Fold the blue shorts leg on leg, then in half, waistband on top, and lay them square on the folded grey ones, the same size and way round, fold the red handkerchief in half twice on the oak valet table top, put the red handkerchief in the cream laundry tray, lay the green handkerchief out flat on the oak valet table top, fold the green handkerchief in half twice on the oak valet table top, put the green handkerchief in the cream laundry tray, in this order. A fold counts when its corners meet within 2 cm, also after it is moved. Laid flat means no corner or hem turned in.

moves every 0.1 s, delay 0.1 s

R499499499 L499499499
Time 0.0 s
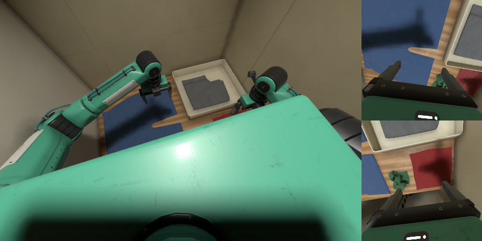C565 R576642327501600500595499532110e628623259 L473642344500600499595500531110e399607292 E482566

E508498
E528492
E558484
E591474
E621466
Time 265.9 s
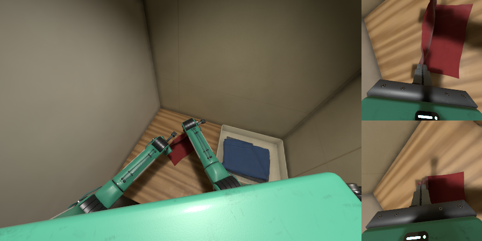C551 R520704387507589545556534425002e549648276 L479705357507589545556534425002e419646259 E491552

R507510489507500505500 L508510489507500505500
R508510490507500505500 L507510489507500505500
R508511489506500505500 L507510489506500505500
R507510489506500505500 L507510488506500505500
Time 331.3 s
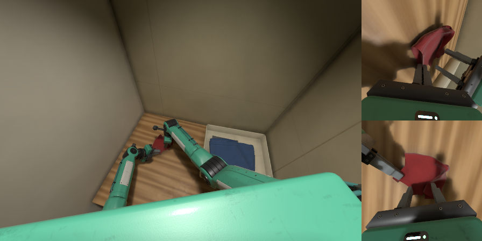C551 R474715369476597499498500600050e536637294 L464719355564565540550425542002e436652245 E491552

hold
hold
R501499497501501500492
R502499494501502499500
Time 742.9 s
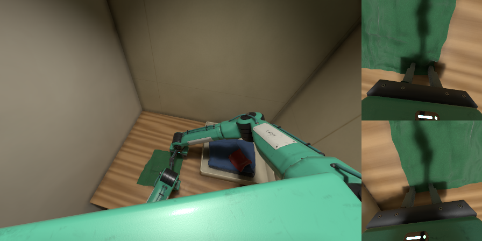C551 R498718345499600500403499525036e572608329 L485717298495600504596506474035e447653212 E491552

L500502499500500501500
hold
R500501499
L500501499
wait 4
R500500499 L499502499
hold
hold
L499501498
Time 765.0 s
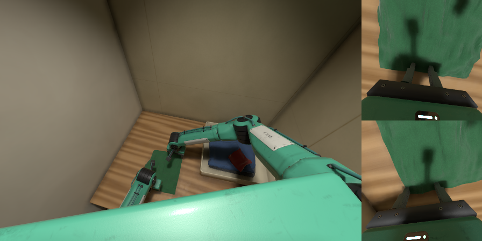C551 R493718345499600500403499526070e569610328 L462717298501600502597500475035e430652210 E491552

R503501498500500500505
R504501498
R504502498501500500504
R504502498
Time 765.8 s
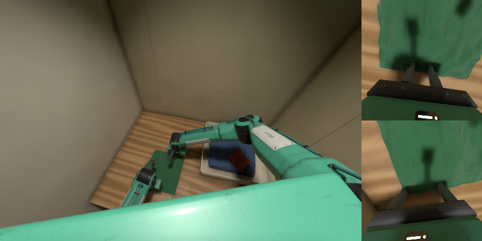C551 R495718345499600500403499526087e571610328 L462717298501600502597500474035e430652210 E491552

R504502498500500500504
R504502498
hold
hold
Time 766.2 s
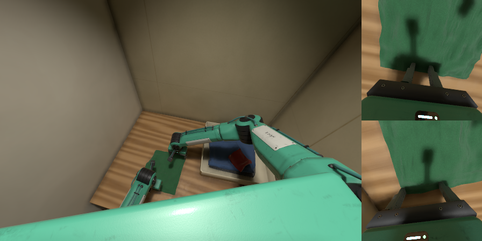C551 R496718344499600500403499526090e571610328 L462717298501600502597500475035e430652210 E491552

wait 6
R502495499
R500489499500500500496
R490487502
R480489503
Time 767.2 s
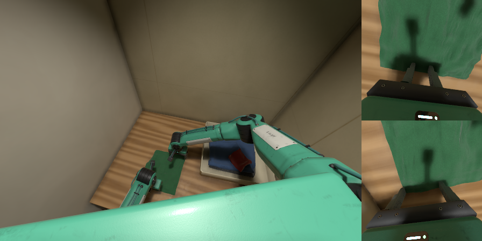C551 R496715344500600500403500526086e571609328 L462717297501600502597500475035e429652209 E491552

R472492505501500500496
R470495506
R471498506500500500496
R472502505
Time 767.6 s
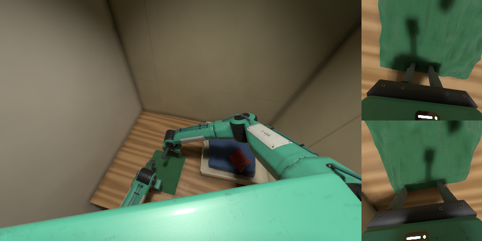C551 R484713347500600500403499526078e561609328 L462717297501600502597500474035e430652210 E491552

R475506504500500500496
R479509503501500500500
R485509502501500500496
R490507501
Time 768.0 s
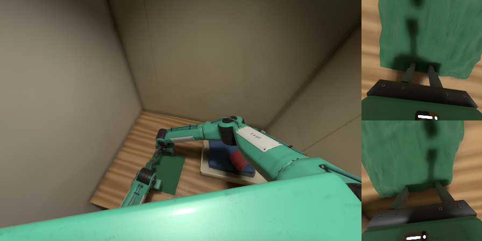C551 R475716348500600500403500526070e550612325 L462717297501600502597500475035e430652209 E491552

R495503501501500501496
hold
R501500499500500500496
R501500499
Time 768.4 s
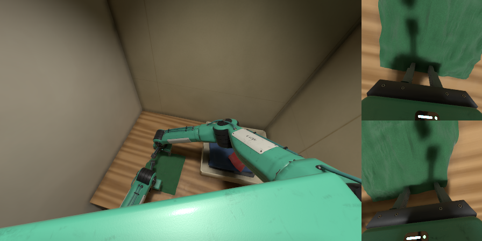C551 R472717349499600501403499526062e549613325 L462717297501600502597500475035e430652209 E491552

R500499499500500500496
hold
R501500499500500500496
R501501499
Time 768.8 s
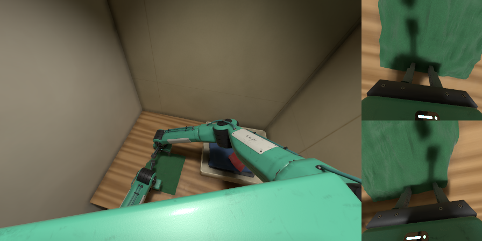C551 R472717349499600500403499526058e548613325 L462717297501600502597500474035e430652209 E491552

R500502499500500500496
R500502499
R501502499500500500496
hold
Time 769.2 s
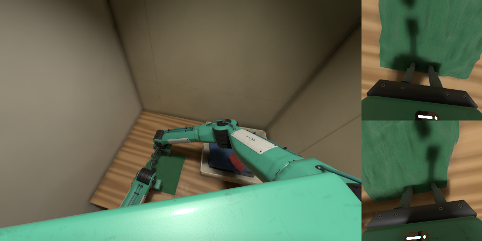C551 R472718349499600500403499526047e548613325 L462717298501600502597500475035e430652210 E491552

R501502499500500500496
hold
R501502499500500500496
hold
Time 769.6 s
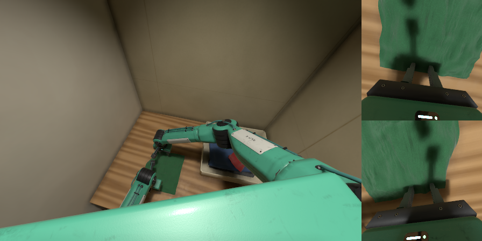C551 R472718349499600500403499526043e548613325 L462717298501600502597500475035e430652210 E491552

R501502499500500500496
hold
R501502499500500500496
hold
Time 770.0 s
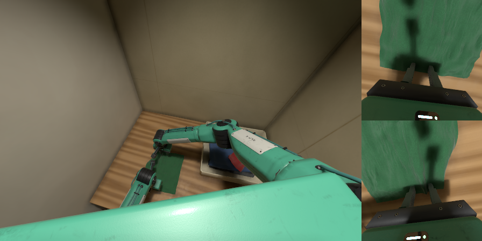C551 R472718349499600500403499526032e548613325 L462717298501600502597500475035e430652210 E491552

R501501499500500500497
hold
R501502499
R501502499500500500496
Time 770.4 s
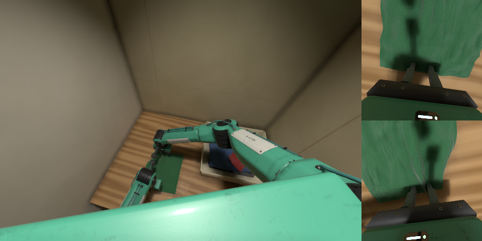C551 R472718349499600500403499526029e548613325 L462717298501600502597500475035e430652210 E491552

hold
R502502499500500499497
hold
R502502499500500500496
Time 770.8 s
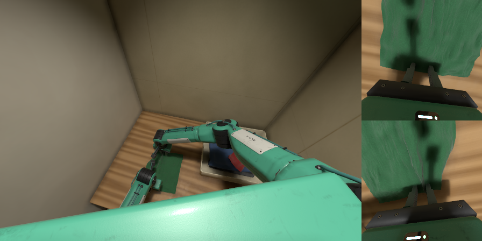C551 R472718349499600500403499526023e548613325 L462717298501600502597500475035e430652210 E491552

hold
R502502498500500500497
hold
R501502499500500499496
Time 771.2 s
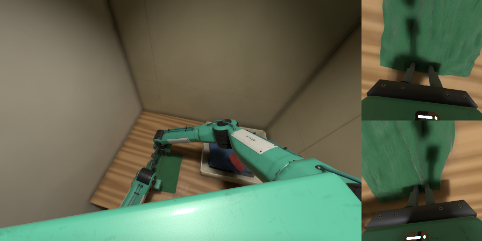C551 R472718349499600500403499526017e548613325 L462717298501600502597500475035e430652210 E491552

hold
R502502499500500500497
hold
R502502499500500500497
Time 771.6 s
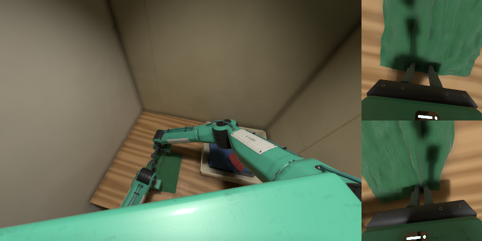C551 R472718349499600500403499526011e548613325 L462717298501600502597500475035e430652210 E491552

hold
R502502499500500499497
hold
hold
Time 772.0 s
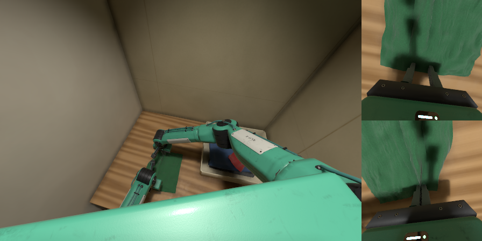C551 R472718349499600500403499526002e548613325 L462717298501600502597500475035e430652210 E491552

hold
R502502499500500500497
hold
hold
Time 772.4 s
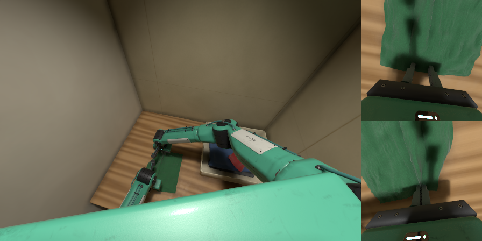C551 R472718349499600500403499526002e548613324 L462717298501600502597500475035e430652210 E491552

R502502498500500500506
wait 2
R502502499
hold
R502502499500500499500
hold
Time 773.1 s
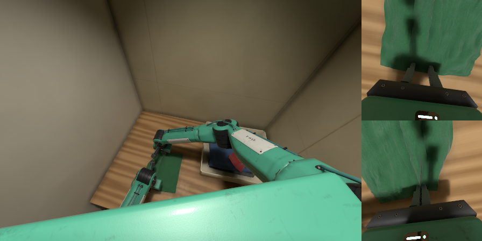C551 R472718349499600500403499526002e548613325 L462717298501600502597500475035e430652210 E491552

hold
R501498498500500502500
R500493498501500504500
R498487499501499507500
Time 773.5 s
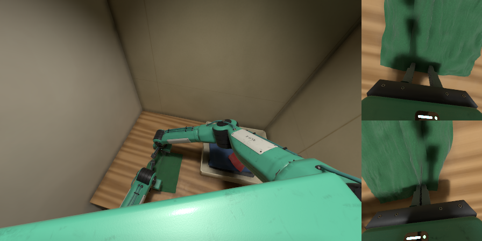C551 R472717349497600501403497526002e550613325 L462717298501600502597500475035e430652210 E491552

R497484498501499509500
R496484498501499511500
R494485497500499512500
R494486497499499513500
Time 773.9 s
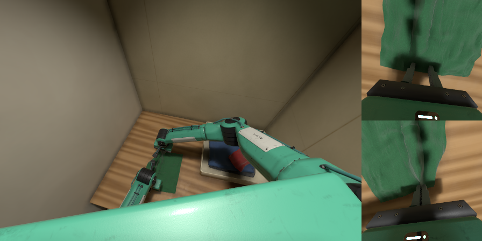C551 R471711348484599502404484524002e559612327 L462717297501600502597500475035e430652210 E491552

R493487497499499513500
R494489497499499512500
R494491497499499510500
R495494497500500508500
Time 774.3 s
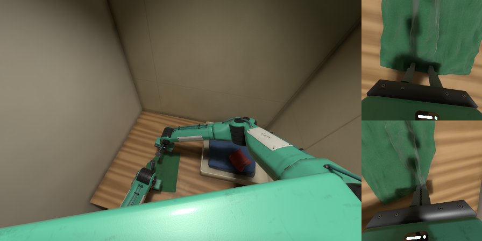C551 R468706348469595501408469524002e566612326 L462717297501600502597500475035e430652209 E491552

R496495498500500506500
hold
hold
hold
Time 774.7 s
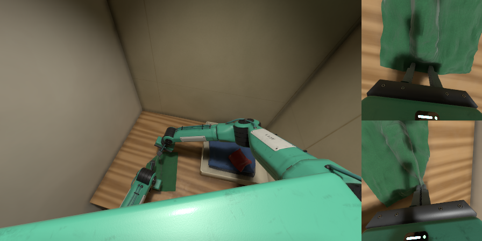C551 R466705347461592500411462523002e569613326 L462717297501600502597500475035e430652210 E491552

hold
hold
R501500499
hold
hold
R500499499
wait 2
R498497498
R495494497500500501500
R492491496
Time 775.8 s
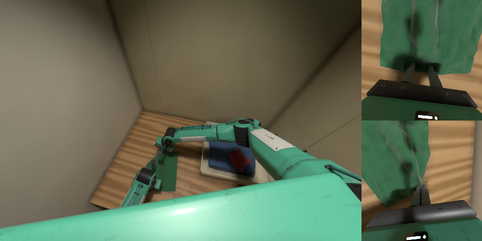C551 R466704347461592500411462524002e569613326 L462717297501600502597500475035e430652210 E491552

R491489496
R490488495
R490487494
R490489495
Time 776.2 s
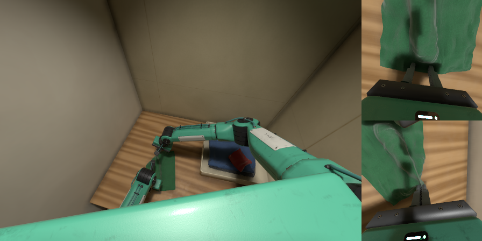C551 R463701346460592500411461524002e567612326 L462717297501600502597500475035e430652210 E491552

R491490496
R493492496
R496494497
R498496498
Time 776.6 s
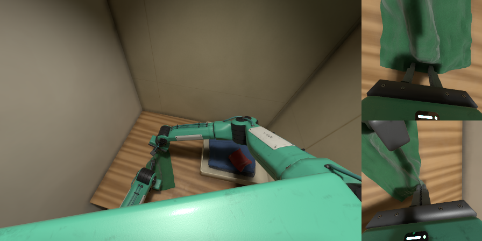C551 R459697344460592500411461523002e566611327 L462717297501600502597500475035e430652210 E491552

hold
hold
hold
hold
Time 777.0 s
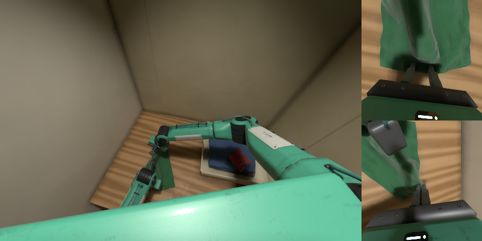C551 R458696344460592500411461523002e565611327 L462717297501600502597500475035e430652210 E491552

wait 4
R501502500501500501500e500499501
R501505501501500502500
R503508502502500503500
R504509502502501503500
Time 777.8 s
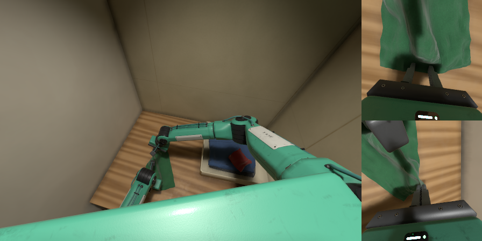C551 R459698345458591501412459523002e566611327 L462717297501600502597500475035e430652210 E491552

R507509501502501503500
R509507500502501502500
R512505500502500502500
R513503499
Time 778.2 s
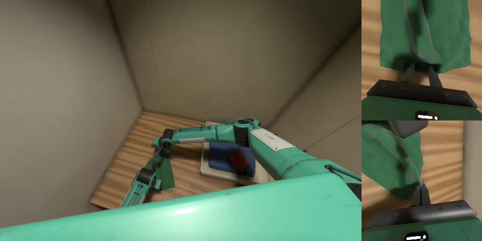C551 R462701345455589504414455523002e570613325 L462717297501600502597500475035e430652210 E491552

R514503499501500501500
R513504499501501501500
R513505499501501500500
R512506499
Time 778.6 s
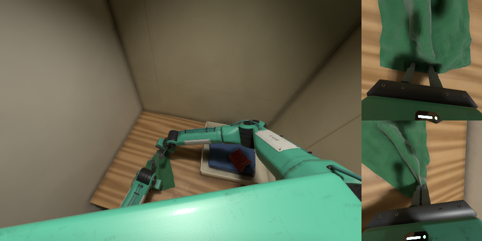C551 R467703345454588506414454523002e574614324 L462717297501600502597500475035e430652210 E491552

R511506500500500498500
R509506501500500498500
R506505500
R505504500500500499500
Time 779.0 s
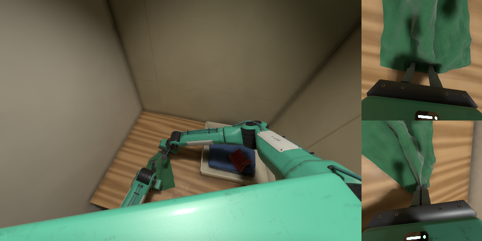C551 R471706346456589506413456523002e576614324 L462717297501600502597500475035e430652210 E491552

hold
hold
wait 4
R499498499
hold
